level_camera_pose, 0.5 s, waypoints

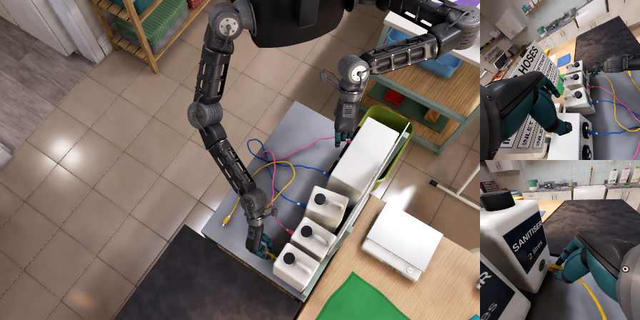R 26 1584 295, 50 80 -33, -55 0 -84, 3, tips 15 33 125, 17 58 126, 7 45 63, -10 43 56. L 246 1231 605, 0 100 -2, 9 2 100, 41, tips 15 -8 124, 15 -85 125, 7 -43 74, -10 -40 66. Base. Camera 1638, -5 92 39, 100 5 0
R507896324550580467445500416003t500500500i500500500m500500500r500500500 L561808401500600498509502600041t500500500i500500500m500500500r500500500 B500500500

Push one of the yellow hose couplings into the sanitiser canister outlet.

R505896325550580467445500416000t503513496i500488496m500499501r500499501 L561808401500600498508502600042m500500499r500500499
